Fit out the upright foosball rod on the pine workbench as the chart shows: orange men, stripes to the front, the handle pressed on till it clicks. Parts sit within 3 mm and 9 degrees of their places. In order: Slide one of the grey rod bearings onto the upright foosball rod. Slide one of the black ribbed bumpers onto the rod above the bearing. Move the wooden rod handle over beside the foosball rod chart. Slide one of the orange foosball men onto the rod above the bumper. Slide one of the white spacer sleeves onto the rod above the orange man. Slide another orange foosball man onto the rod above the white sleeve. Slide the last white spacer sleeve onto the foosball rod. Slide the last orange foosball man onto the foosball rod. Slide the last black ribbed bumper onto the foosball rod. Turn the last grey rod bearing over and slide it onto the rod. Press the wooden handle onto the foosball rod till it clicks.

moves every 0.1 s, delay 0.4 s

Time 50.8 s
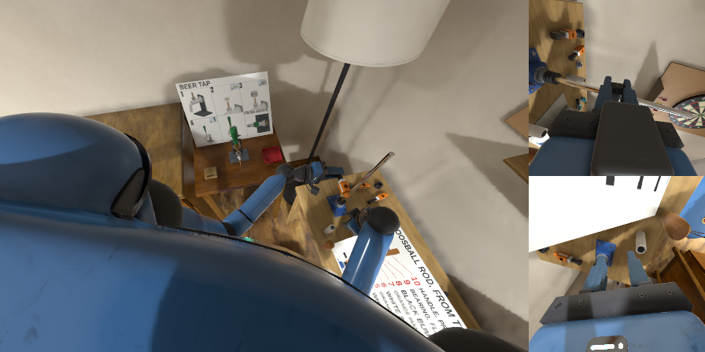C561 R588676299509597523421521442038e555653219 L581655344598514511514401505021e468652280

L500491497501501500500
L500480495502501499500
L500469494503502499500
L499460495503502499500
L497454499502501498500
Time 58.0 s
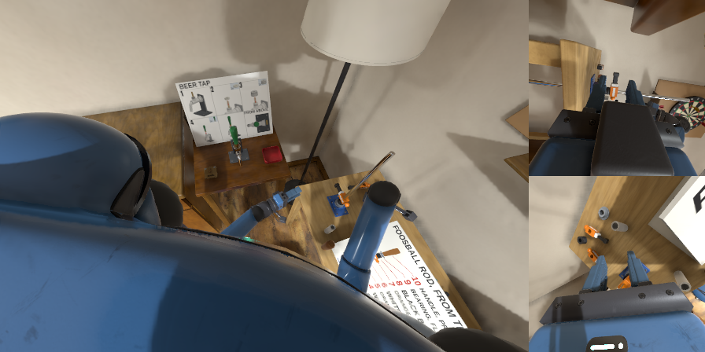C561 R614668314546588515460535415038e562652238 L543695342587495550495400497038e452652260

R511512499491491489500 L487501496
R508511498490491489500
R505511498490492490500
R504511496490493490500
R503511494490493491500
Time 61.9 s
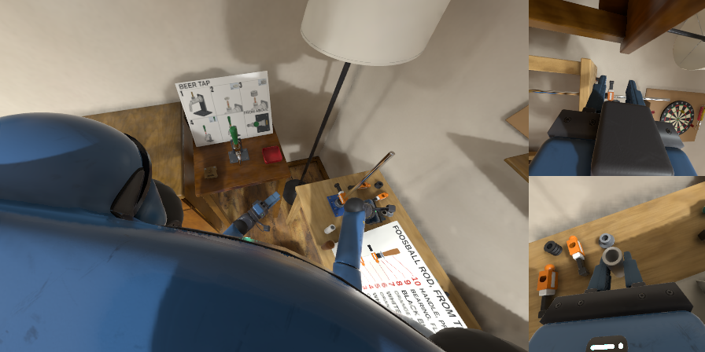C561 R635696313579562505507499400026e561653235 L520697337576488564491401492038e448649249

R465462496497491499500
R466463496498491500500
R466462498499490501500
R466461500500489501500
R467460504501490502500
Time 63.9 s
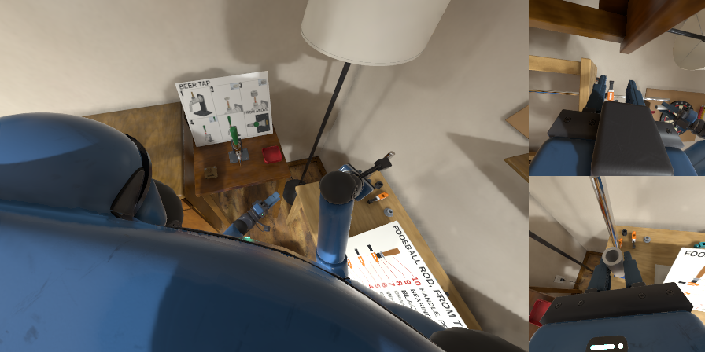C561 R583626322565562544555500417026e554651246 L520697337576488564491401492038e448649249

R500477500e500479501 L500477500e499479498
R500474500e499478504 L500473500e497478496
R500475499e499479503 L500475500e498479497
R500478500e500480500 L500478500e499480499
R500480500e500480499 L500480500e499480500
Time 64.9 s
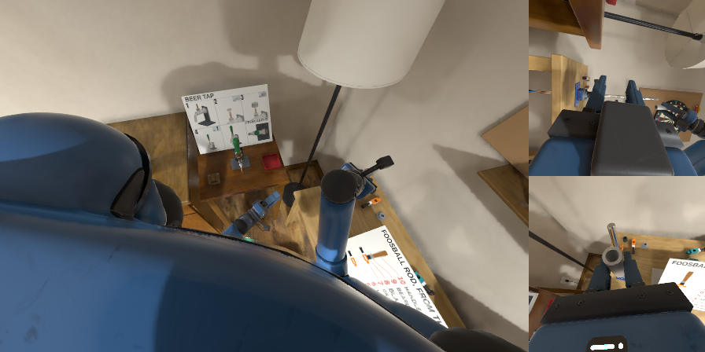C561 R583624322565562543555500417026e554652248 L520696337576488564491401492038e447650247

R500479500e500480499 L500479500e499479500
R500479500e500480499 L500480500e500479500
R500482500e501480496 L500482500e501480502
R500488500e501483493 L500487500e502482504
R500495499 L500494500
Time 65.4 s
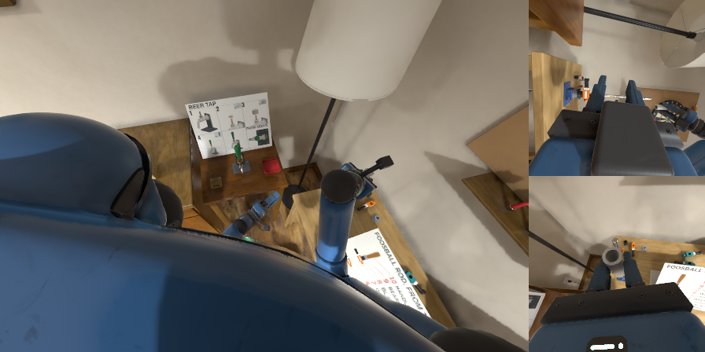C561 R583624322565562544555500417026e554651248 L520696337576488564491401492038e447649248

R500498499500499500500
hold
hold
hold
R508500506
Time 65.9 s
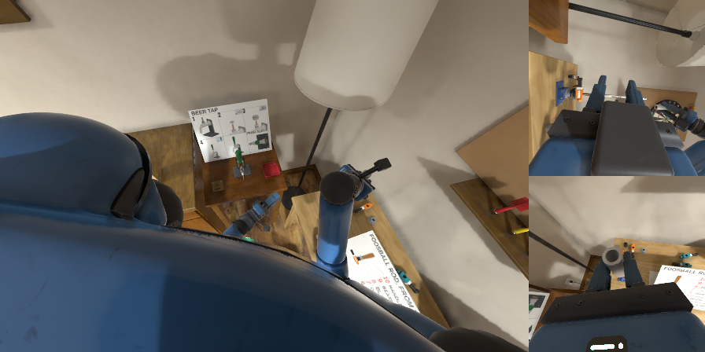C561 R583626322565562544556500417026e555651246 L520698337576488564491401492038e448650249

R517500511
R521501514
R521502514
R519502513500500499500
R516503511
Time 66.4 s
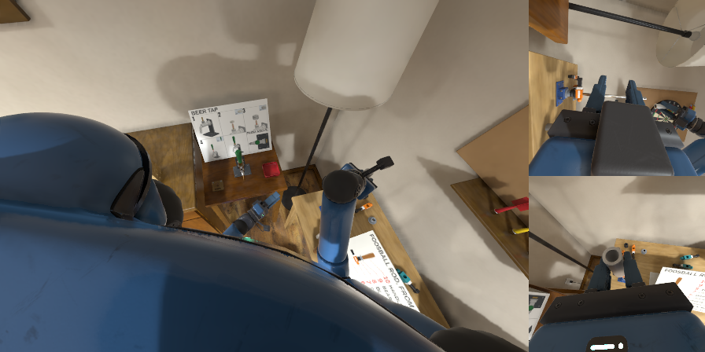C561 R586626324565562544556500417026e556651248 L520697337576488564491401492038e448649249

R512505508
R508507505
R504508502
R502508501
R500509500
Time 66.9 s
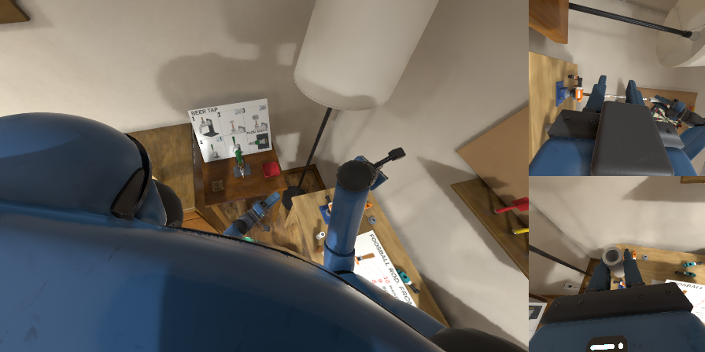C561 R596628331566562544556499417026e558650250 L520697337576488564491401492038e448649249

R500510500
R500514500
R500520500
R500529500
R500539500
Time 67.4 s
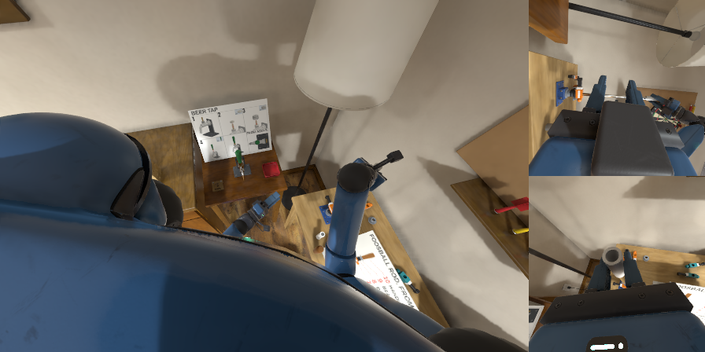C561 R597633332566561544556499417026e558651248 L520697337576488564491401492038e448649249

R500546500
R500550500
R500551501500500501500
R501551501
R501552501
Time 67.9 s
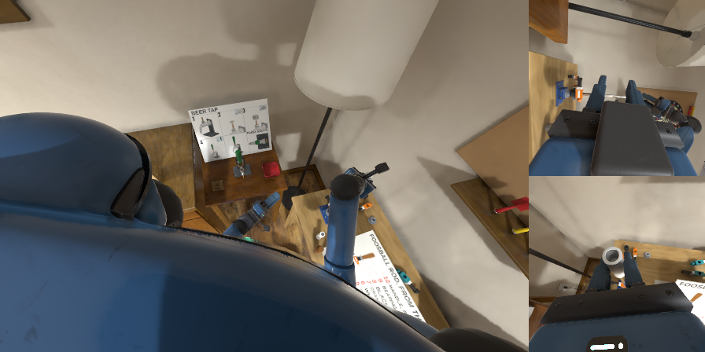C561 R597649332566561544556499417026e558652239 L520697337576488564491401492038e448649249

R501552501
R501551501
R501551501
R501551501
R501549501
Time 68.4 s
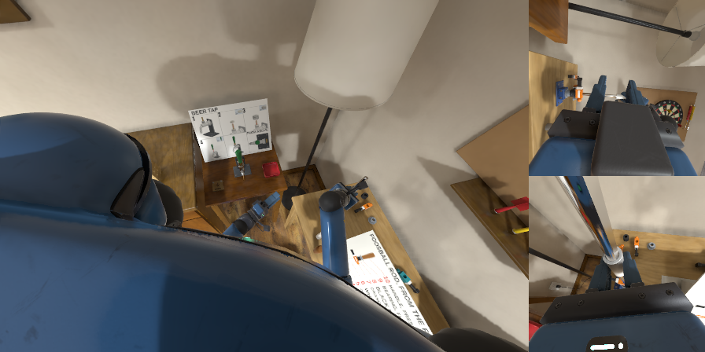C561 R597680332566561544556500417024e559653227 L520697337576488564491401492038e448649249

R501543501
R501536501
R501526501
R501517501500500500515
R501508501
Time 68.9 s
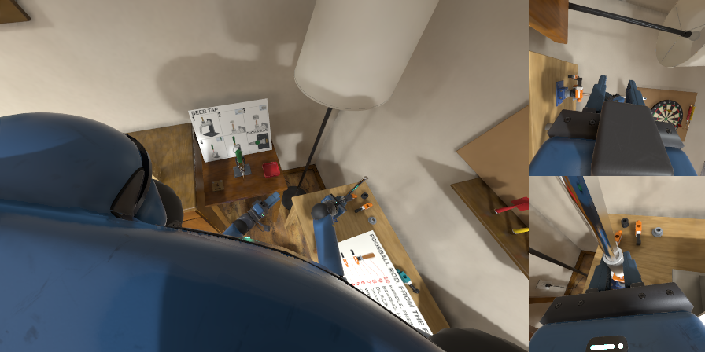C561 R597707332566561544556500417024e559653228 L520697337576488564491401492038e448649249

hold
hold
R501500500
hold
hold
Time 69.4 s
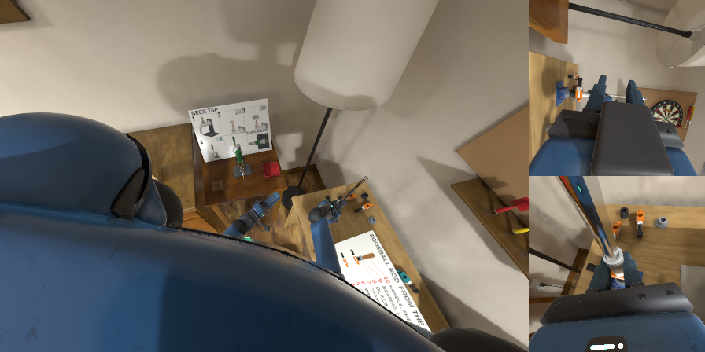C561 R597715332566561544556500417033e558653231 L520697337576488564491401492038e448649249

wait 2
R494495496
R488491492
R484489489
R482487488
R480486487
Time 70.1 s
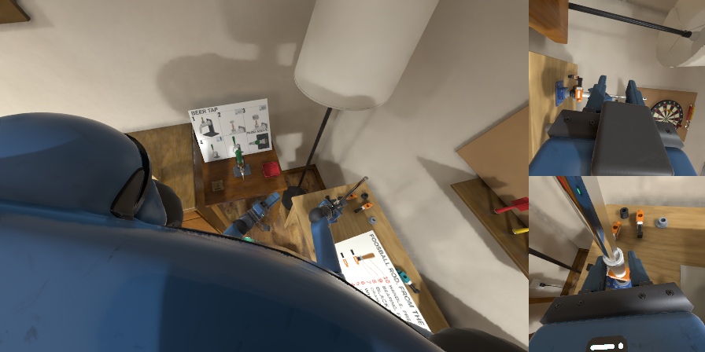C561 R597715331566561544556500417039e558653230 L520697337576488564491401492038e448649249

R477487489499502502506
R473495499497505505500
R469503509495507507500
R470506517494508507500
R475507520494508506500
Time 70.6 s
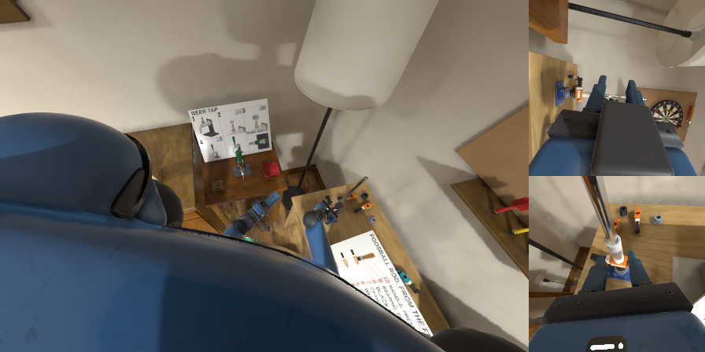C561 R587709325566562543555500417039e559653223 L520697337576488564491401492038e448649249

R481506517495506506500
R487504511496504505500
R494501505
hold
R500500500
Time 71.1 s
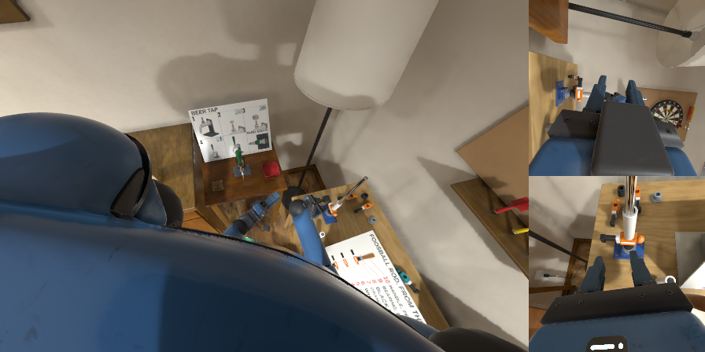C561 R573710330563571530545498411045e556652236 L520697337576488564491401492038e448649249

hold
hold
B504499501
B512497503
B520495505
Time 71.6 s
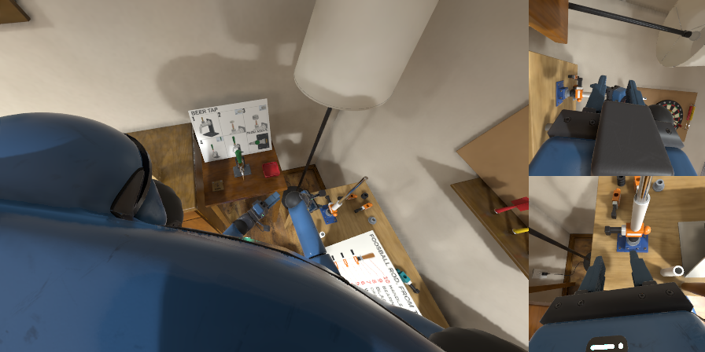C561 R569711333561575525542497409045e554652243 L520697337576488564491401492038e448649249

B526493507
B531491508
B535490509
B537490509
B536491509
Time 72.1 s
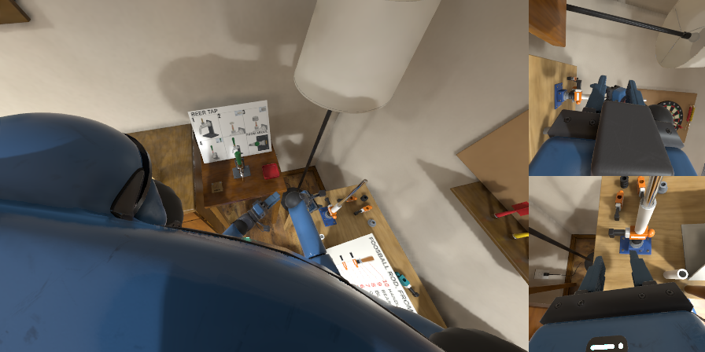C561 R570711334561575526542497409045e556652245 L521697338576487564491401492038e450650251

B533492509
B530492508
B524493506
B517495504
B509498502
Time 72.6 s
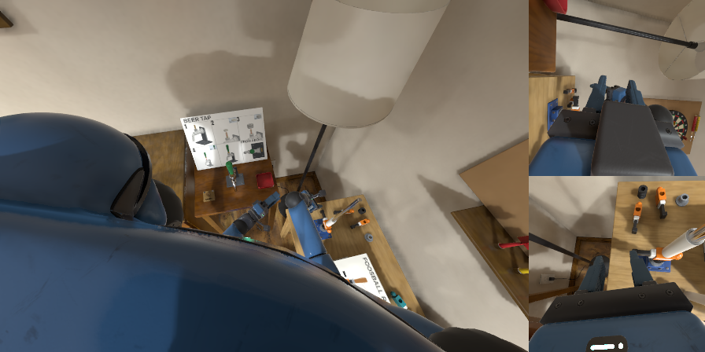C561 R569711333561575525542497409045e554651242 L520697337576488564491401492038e447649248

hold
hold
hold
hold
hold
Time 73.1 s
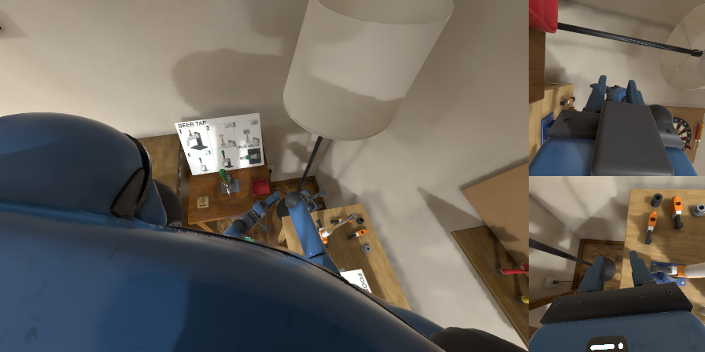C561 R569711333561575525542496409045e553651242 L520698337576488564491401492038e447649248

hold
hold
hold
hold
R501489501500499501500
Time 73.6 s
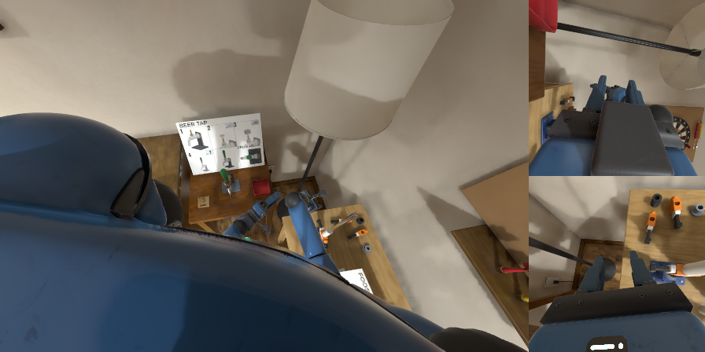C561 R569711333561575525542497409045e554651243 L520697337576488564491401492038e448649249

R503478502500498502500
R506468502499497503500
R510460500499497504500
R513455497500497506500
R516454494500497507500
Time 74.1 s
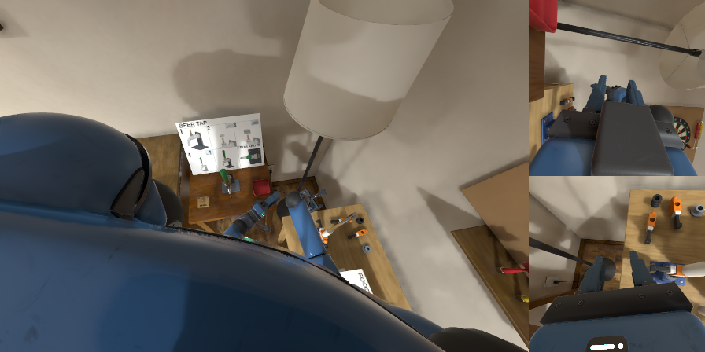C561 R570709334561575526543497410045e555652242 L520697337576488564491401492038e448649249

R520456491500497508500
R523459489501497508500
R527463486502498509500
R531467483502499511500
R536476481501499513500
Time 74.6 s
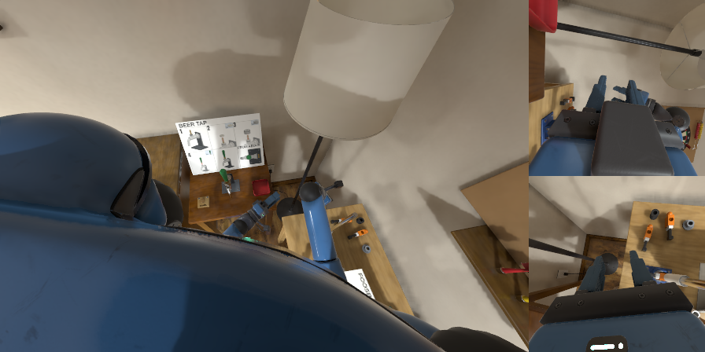C561 R577685332550582529549502413045e557652237 L520697337576488564491401492038e448649249

R540488481501500513500
R540507483499501512500
R537524486497501512500
R532535489495502510500
R527541490494503508500
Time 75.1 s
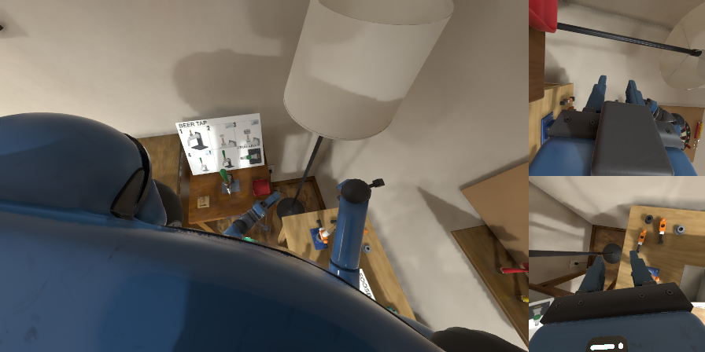C561 R594668323530590533550515415045e561653235 L520697337576488564491401492038e448649249

R522545491493502506500
R520546490493502505500
R518547489493502504500
R517547489493502503500
R516547488493502503500
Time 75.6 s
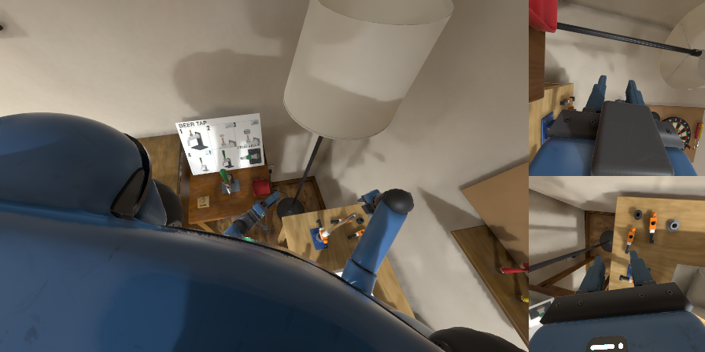C561 R612684317512596525544518412045e565652238 L520697337576488564491401492038e448649249

R516547487493502503500
R517546486493503502500
R518545486493503502500
R519541486494503502500
R519536488496504501500
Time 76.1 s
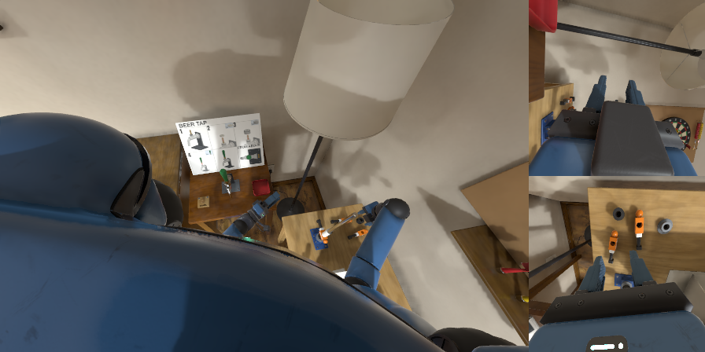C561 R622711311504599512539509409045e570651242 L520697337576488564491401492038e448649249

R515528492498504501500
R510518495499503500500
R505508498
hold
R499499500500500500500
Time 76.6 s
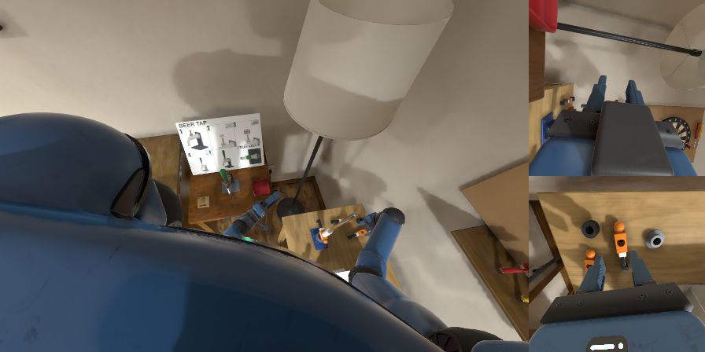C561 R631732304500600501534501406045e578648248 L520697337576488564491401492038e448649249

hold
R500501500
R501506501
R501511501
R500514501
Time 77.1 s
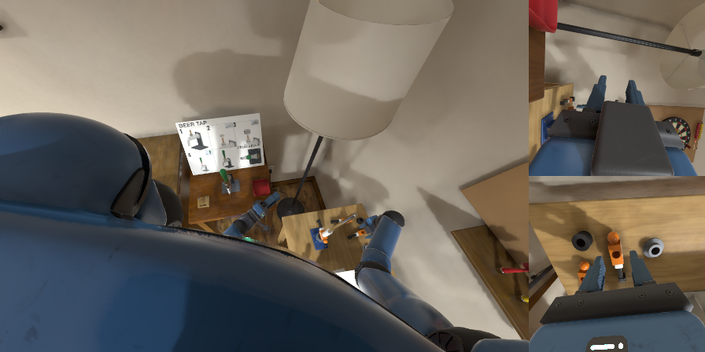C561 R634737303500600500532500405045e582647251 L520697337576488564491401492038e448649249

R500514501
R500513500
R500511500500500500460
R500509500500500500460
R500507500500500500460
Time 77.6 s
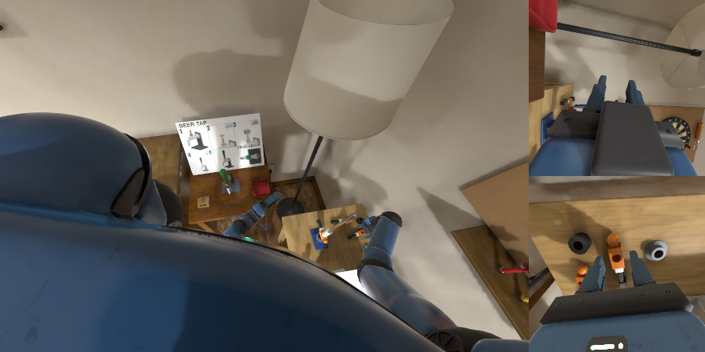C561 R634742303500600500532500405045e584645253 L520697337576488564491401492038e448649249

hold
R500501499500500500470
hold
hold
hold
